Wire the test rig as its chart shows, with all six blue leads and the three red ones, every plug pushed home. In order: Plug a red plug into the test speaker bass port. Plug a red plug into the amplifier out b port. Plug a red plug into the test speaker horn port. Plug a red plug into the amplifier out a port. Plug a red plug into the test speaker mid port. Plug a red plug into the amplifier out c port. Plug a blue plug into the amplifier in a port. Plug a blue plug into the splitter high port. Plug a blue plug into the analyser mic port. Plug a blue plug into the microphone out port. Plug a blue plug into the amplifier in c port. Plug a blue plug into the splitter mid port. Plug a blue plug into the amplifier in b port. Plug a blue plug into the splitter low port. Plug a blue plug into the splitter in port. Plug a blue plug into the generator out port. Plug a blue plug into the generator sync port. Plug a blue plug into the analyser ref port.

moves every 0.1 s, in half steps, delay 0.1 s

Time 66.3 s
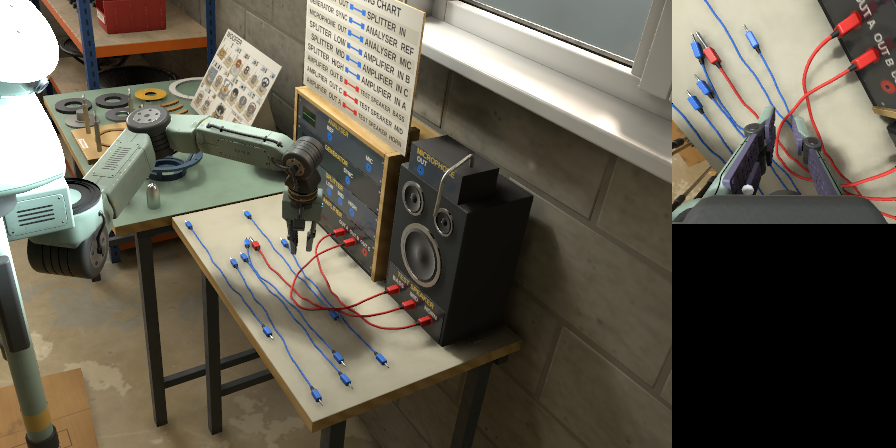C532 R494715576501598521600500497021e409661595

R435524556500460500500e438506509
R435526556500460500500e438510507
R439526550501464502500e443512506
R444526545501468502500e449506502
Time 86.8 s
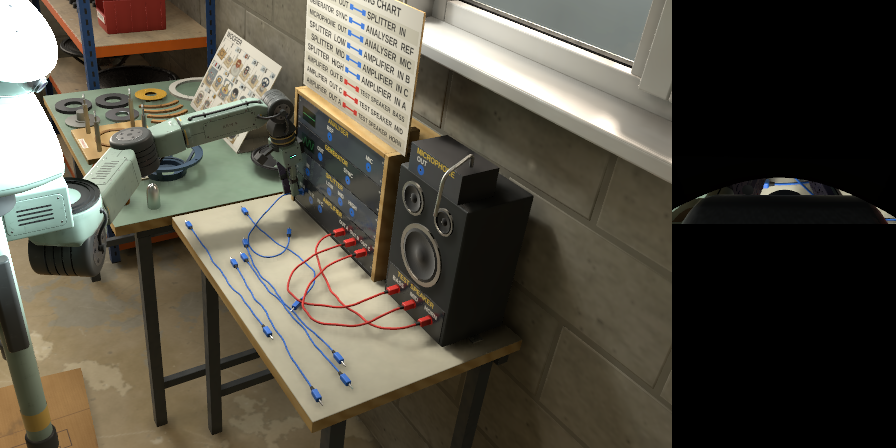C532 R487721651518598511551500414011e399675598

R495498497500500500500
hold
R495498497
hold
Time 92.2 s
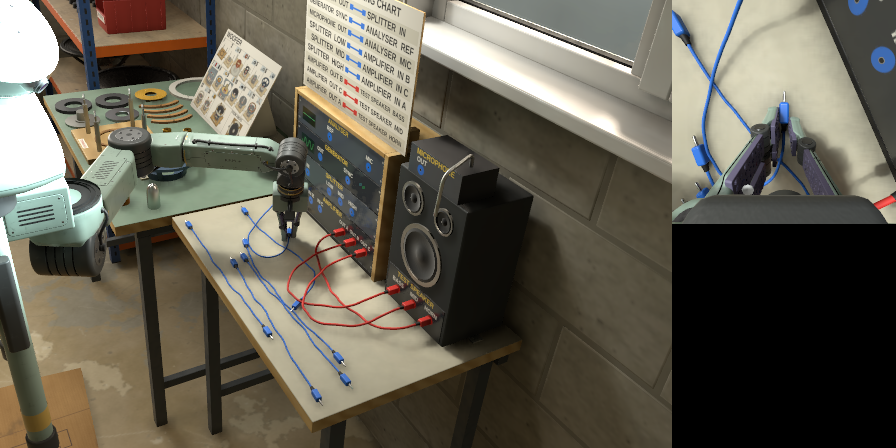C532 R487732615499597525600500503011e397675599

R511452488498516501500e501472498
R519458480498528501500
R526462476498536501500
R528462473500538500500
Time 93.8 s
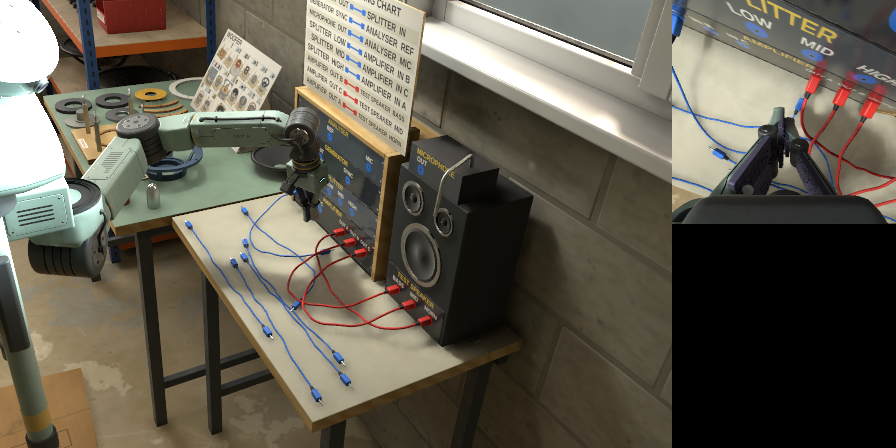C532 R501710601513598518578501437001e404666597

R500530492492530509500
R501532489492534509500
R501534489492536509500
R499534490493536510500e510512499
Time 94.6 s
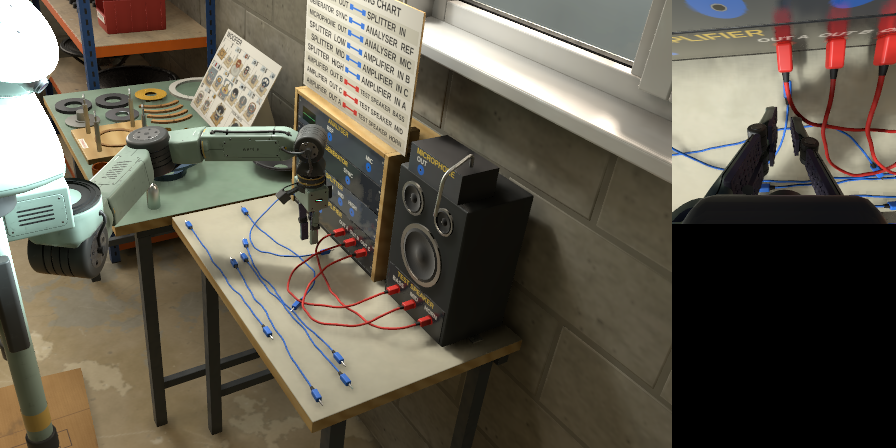C532 R501723597504600503541501409016e409673597

R500524494498520507500
R501528496499512504500
R500532500
R501532502
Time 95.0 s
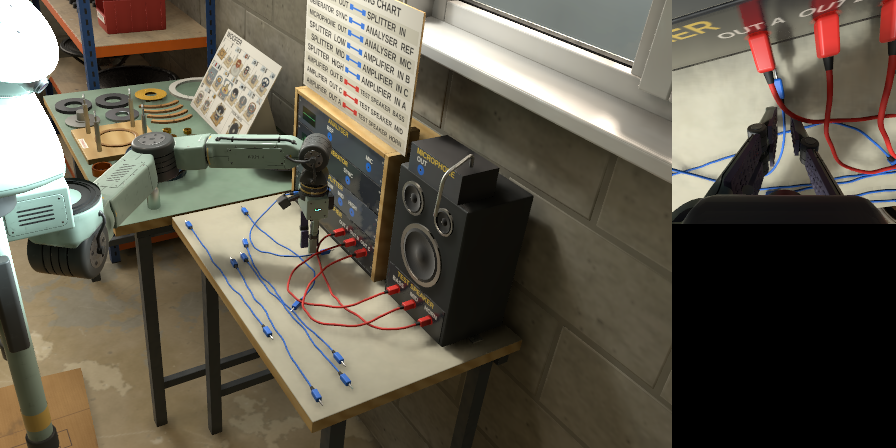C532 R501729595500600501528501404016e411676597

R500528500
R500518500
hold
hold
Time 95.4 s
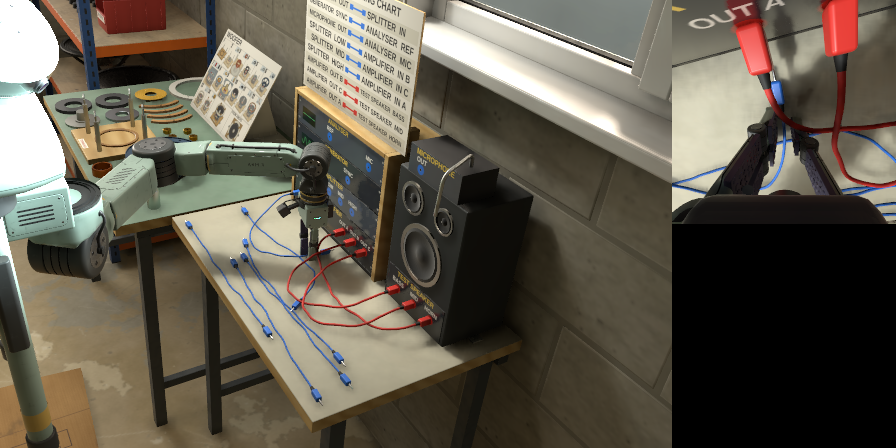C532 R501734596501600501528501404016e411680597

R500500500500500500484
hold
hold
hold
hold
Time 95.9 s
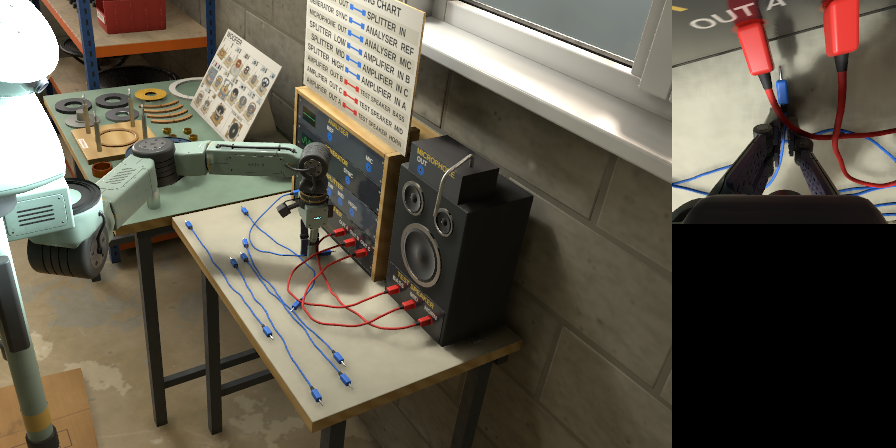C532 R501734596501600501528500404003e411680597

hold
hold
hold
R493496498e492492502
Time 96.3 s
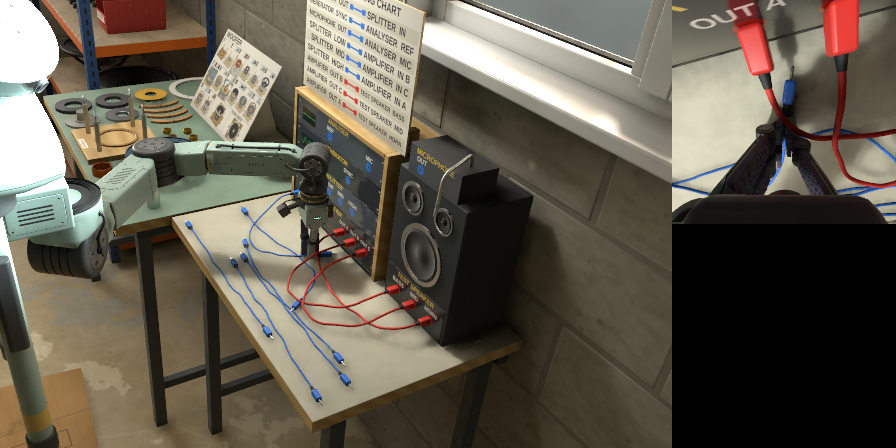C532 R501734596501600501528501404002e411680597

R480488497500498500500e478486504
R475486499500492500500
R483492505498484501500
R491498513498478501500
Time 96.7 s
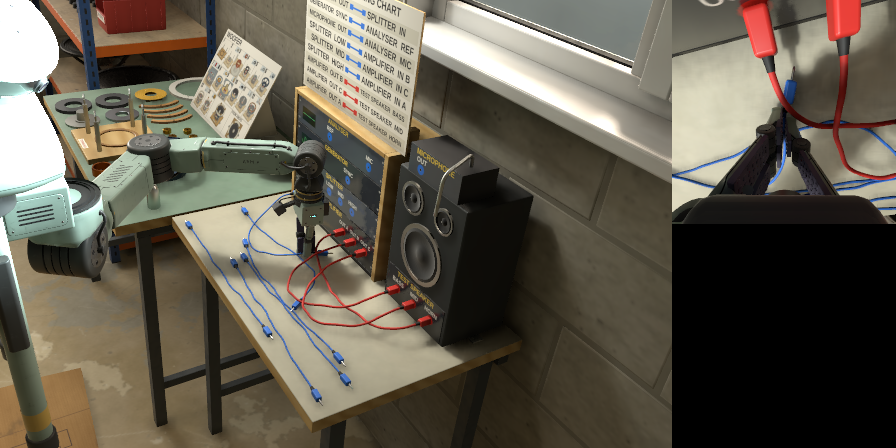C532 R498732595501600501530501405002e408678597

R494502514500476500500
R494500514500476500500
R494500514500476500500
R494500514500474500500
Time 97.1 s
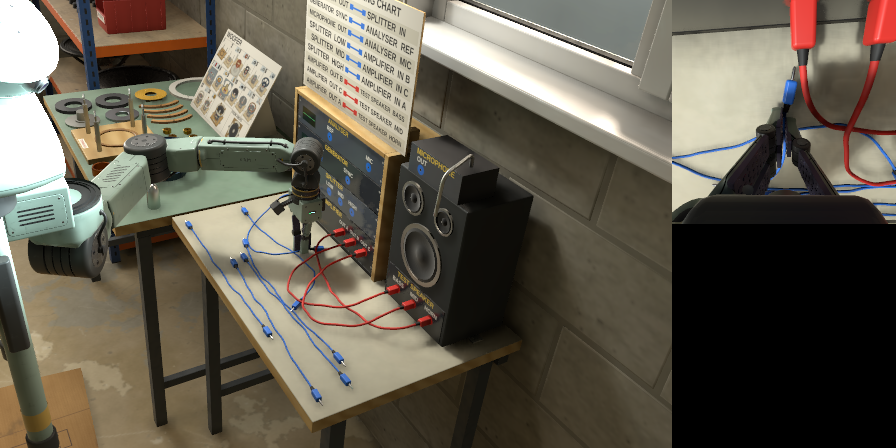C532 R496732598501600500546500411002e406678598

R494500514500476500500
R494500514500476500500
R494500514500476500500e494494502
R494500514500476500500
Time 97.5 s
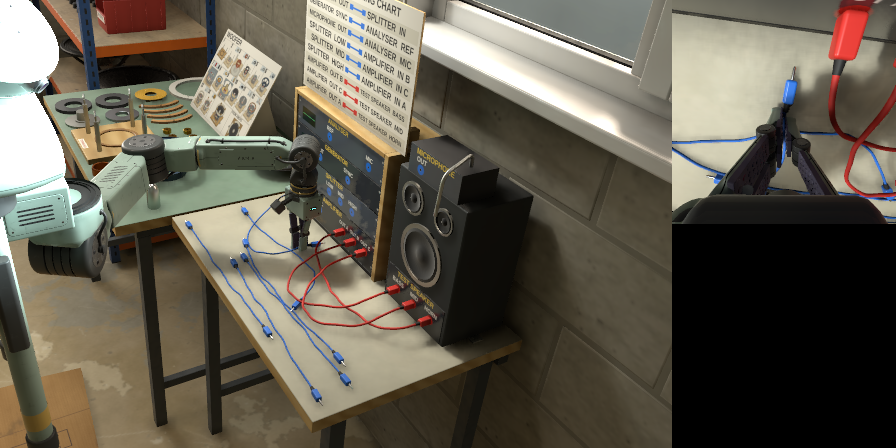C532 R495732601500600500561500421002e405679598

R494498514500476500500
R493502512500476500500
R494500514500478500500
R494500514500476500500
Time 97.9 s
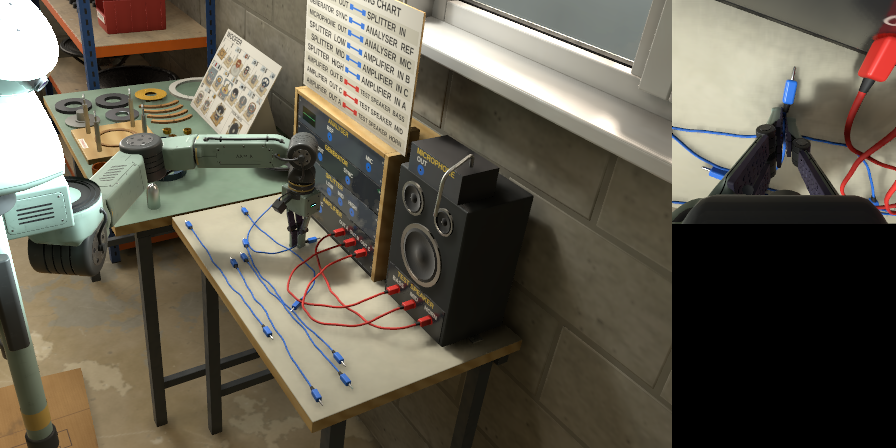C532 R494732604500600500574500433002e404678598

R494500514500476500500
R494500514500476500500
R492500515500476500500e496492501
R494498514500476500500
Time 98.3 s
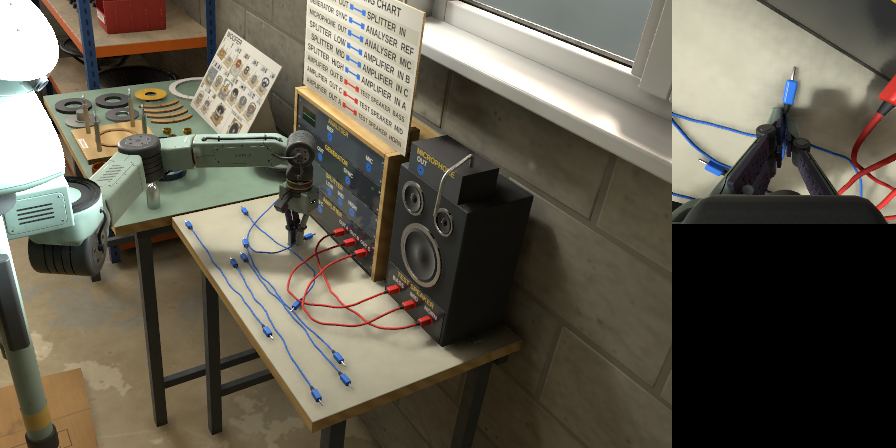C532 R492732607500600500584500446002e403679598

R494498514502476499500
R494500514500478500500
R493502512500478500500
R493504512500482500500
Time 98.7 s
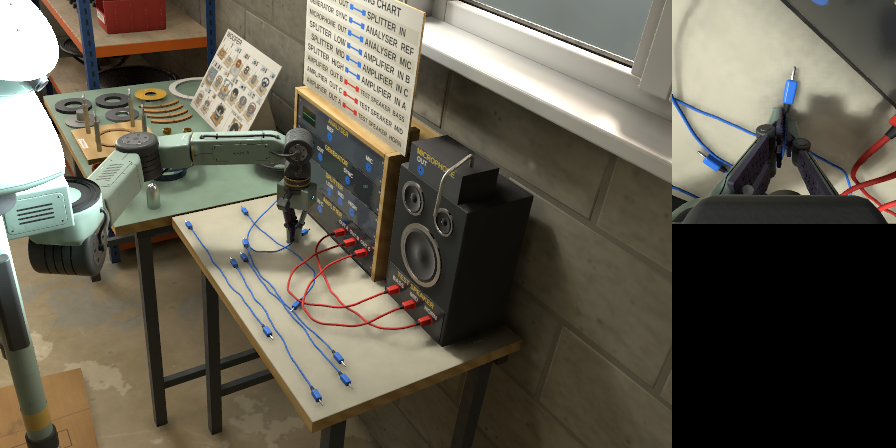C532 R491732610500600501592500461002e401678598

R490510515500490500500
R490512515500496500519
hold
hold
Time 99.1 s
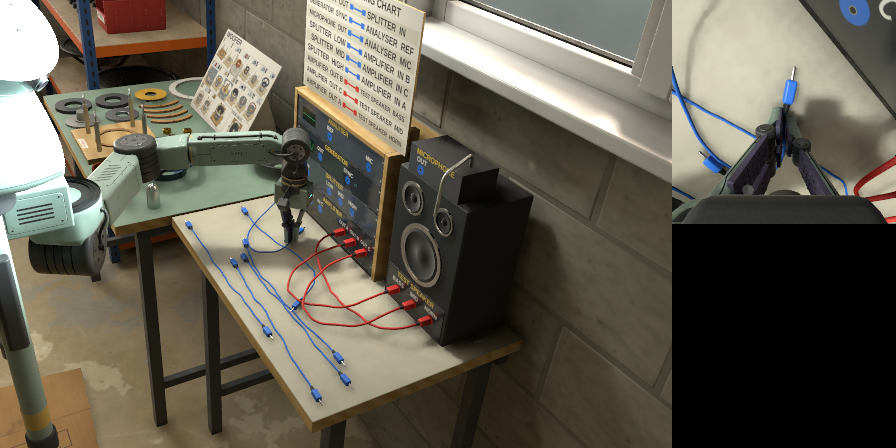C532 R489733613500600500595500470005e400679599

hold
hold
hold
R500488500
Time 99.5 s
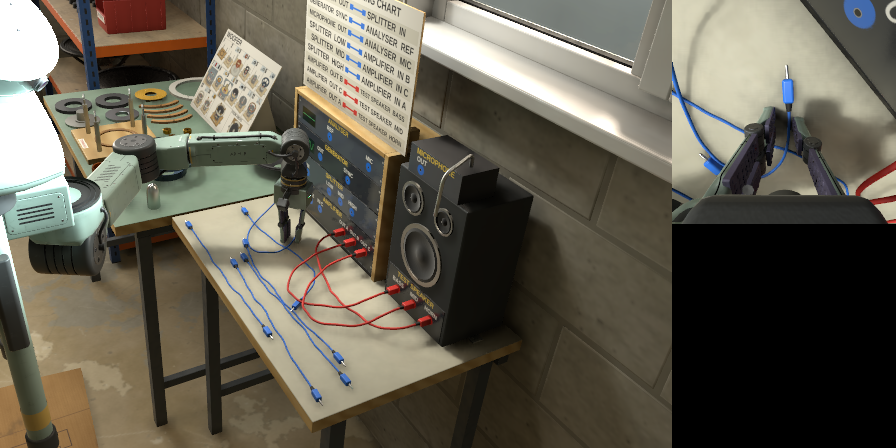C532 R489733613500600501595500470021e400679599

R500470500
R502460506506496498500
R504466513513492496500e496468499
R506474521521488494500e494474500
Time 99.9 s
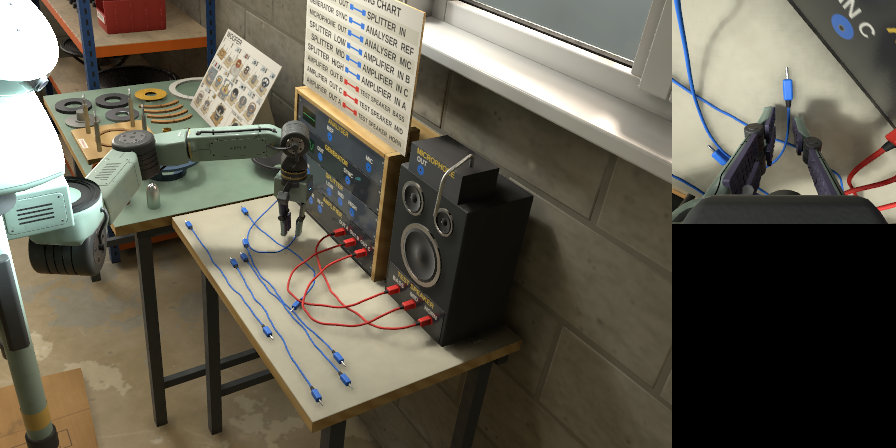C532 R489728614501600503596500471021e400677599

R505482524523486493500e494480500
R505488519519488495500
R502496514513492496500
R503498510510496497500
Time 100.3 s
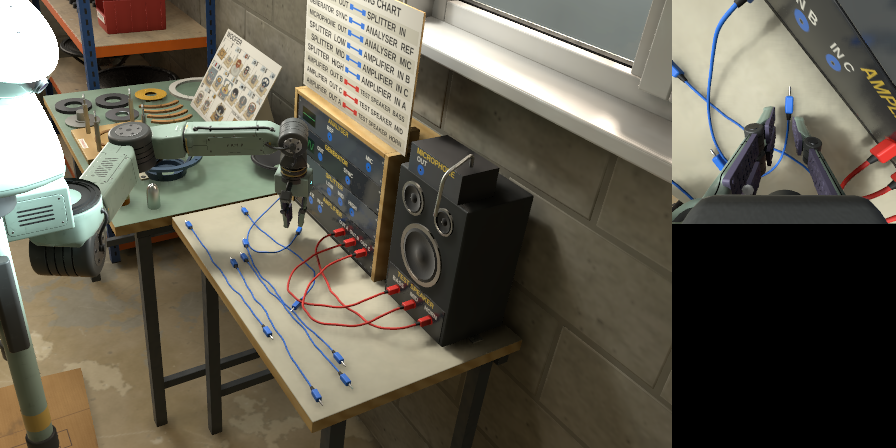C532 R490724618504598518598500480021e398672598

hold
hold
hold
R504512499502504501500
R508526498502506501500
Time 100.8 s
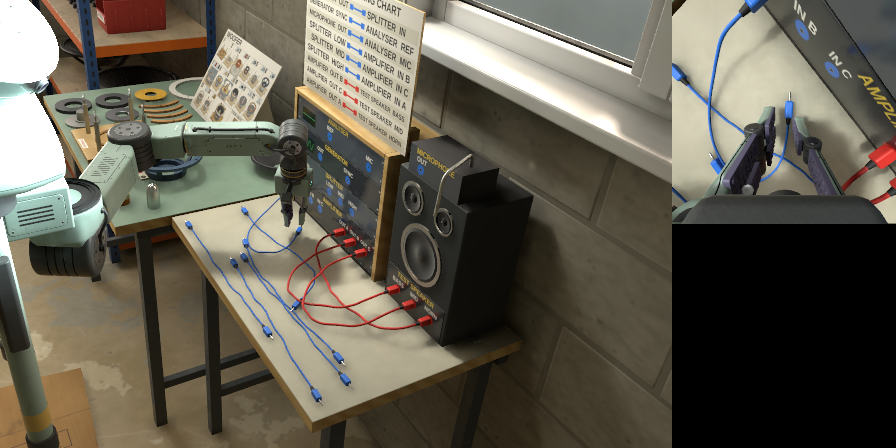C532 R490724619505598521598500481021e398672598

R510532497502506499500
R506528498500504500500
R502524499
R500520500
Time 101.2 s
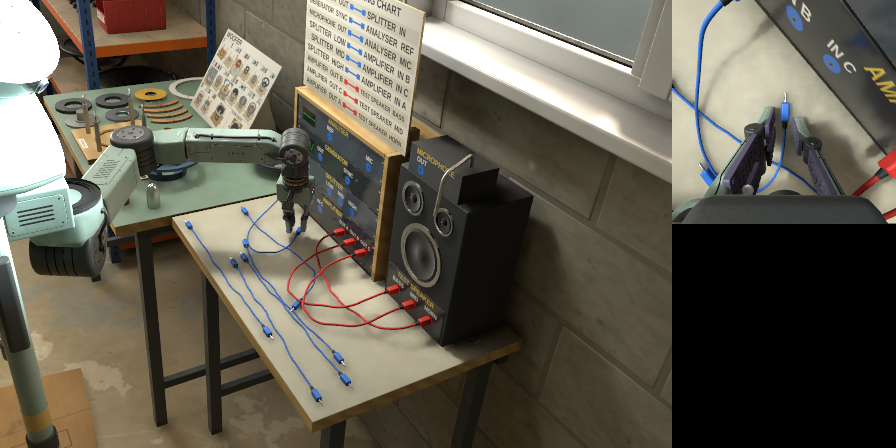C532 R492730619505597522597500477021e399675598

R500514500
hold
R500500500
R500500500500500500479
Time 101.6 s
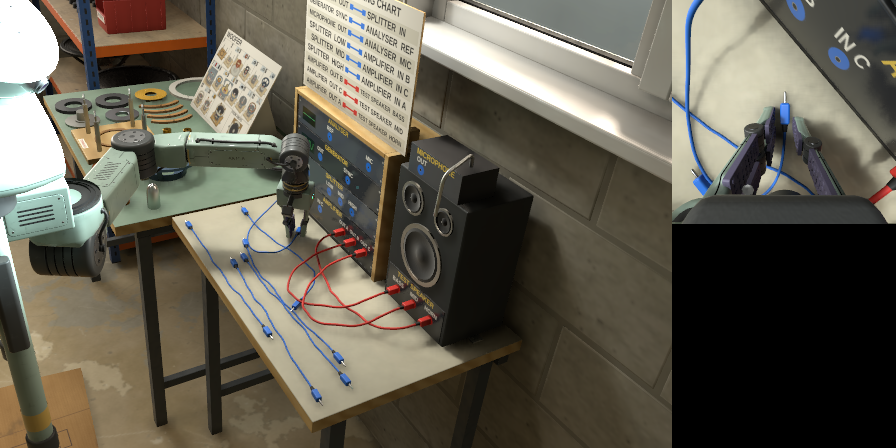C532 R492733619505597522597500477021e399676599

hold
hold
hold
hold
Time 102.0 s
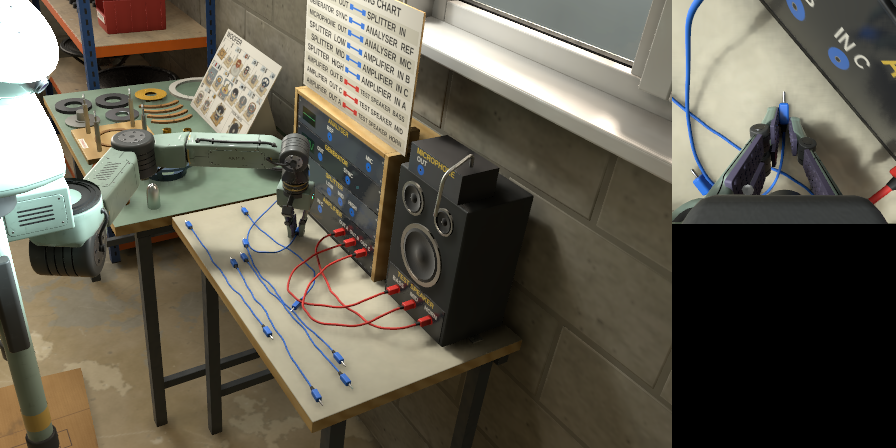C532 R492733619505597522597500477012e399676599

hold
hold
hold
hold
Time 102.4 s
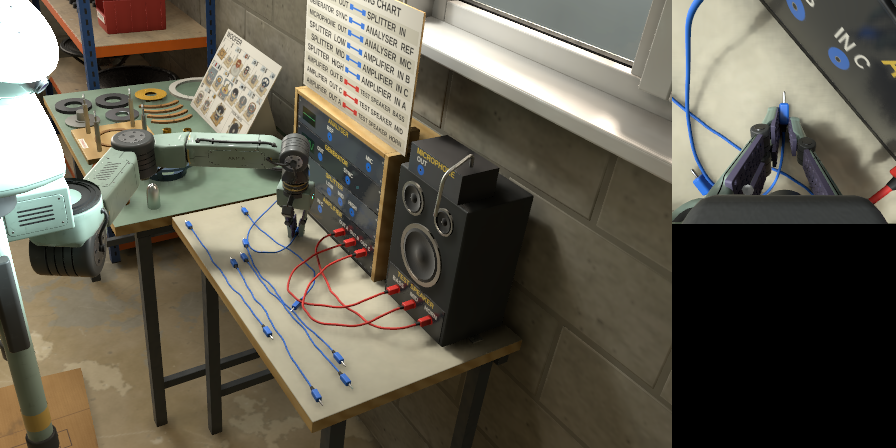C532 R492733619505597522597500477011e399676599

hold
R501478498500502500500e502484499
R505458495500506500500e499470498
R512448482500518500500
R520450469500528500500
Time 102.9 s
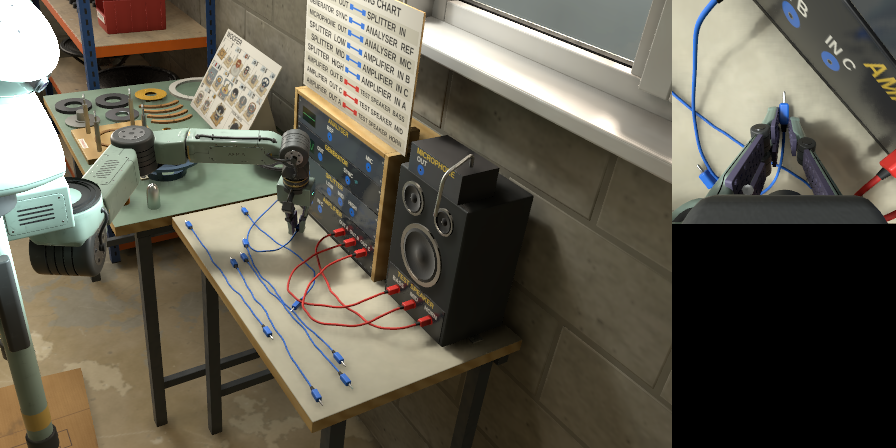C532 R492728618505597522597500475011e399673598

R528450461500536500500
R530450458499538502500
R531452454499540502500
R532454453498540501500e521478494
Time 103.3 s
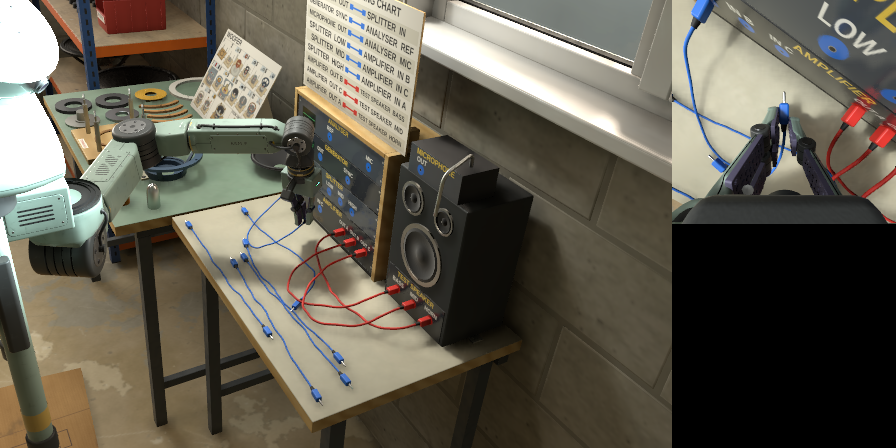C532 R497718611510598520588501453011e402669598

R532454453500540500500e523476493
R532456453500538500500e525480493
R532456451498538501500e527484492
R531458454498538501500e531484491
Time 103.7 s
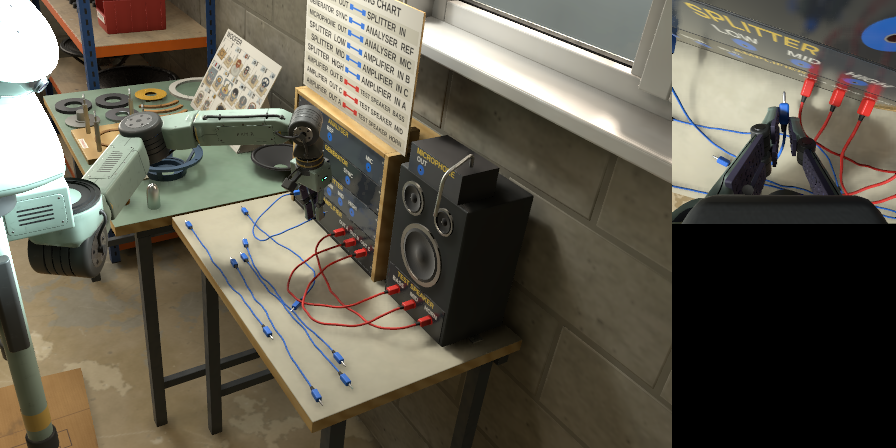C532 R504708601514598516571501430011e407664596

R531468462498532501500
R530480473500526500500
R526498490500516500500
R524512504
